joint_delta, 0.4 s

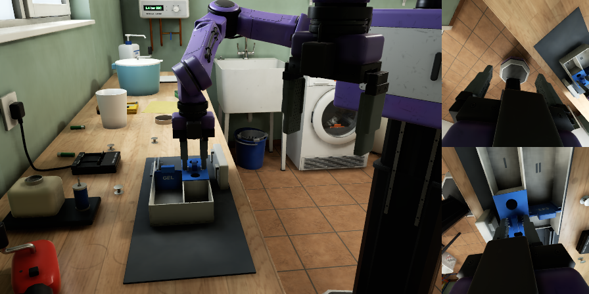R joints 114 61 51 106 -59 -83 10, 485 -308 930, 0 0 -100, 81 -58 0, 34. L joints 142 -6 20 69 17 -87 48, 576 82 1130, 0 0 -100, 0 -100 0, 94. Torso joints 785. Camera 967 309 1279, -63 -68 -37, -74 68 0

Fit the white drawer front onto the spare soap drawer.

R575572484592518432545500 L502500500503500501500500
